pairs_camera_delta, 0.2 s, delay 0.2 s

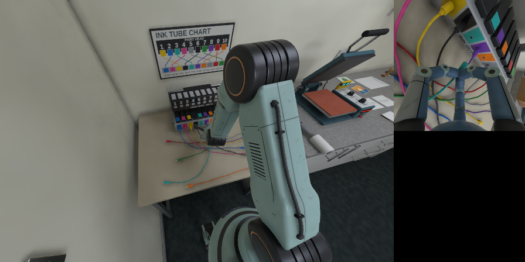R 68 7 826, -5 -8 100, 84 -55 0, 1, tips 0 -9 133, 5 3 131, -8 6 133. Base. Head -14 52. Camera 1556, 0 -62 -78

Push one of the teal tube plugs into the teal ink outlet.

position x=-25 y=-19 z=+28 rotation rx=+0.7 ry=-4.1 rz=-4.8 grip=-1 thumb thumb_x=+0 thumb_y=+11 thumb_z=-8 index index_x=-10 index_y=-6 index_z=-9 middle middle_x=+14 middle_y=-9 middle_z=-12 | base forward=+0 left=+0 turn_left=+0.0
